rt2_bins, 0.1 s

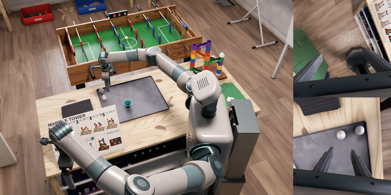R 636 -635 115, 0 1 -100, 1 -100 -1, 54. L 629 271 500, 0 0 -100, 0 -100 0, 128. Base. Camera 295 916 1610, 3 -70 -72, -100 -3 -2

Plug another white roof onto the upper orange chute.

0 133 128 122 129 128 130 147 128 128 128 128 128 128 0 128 128 128
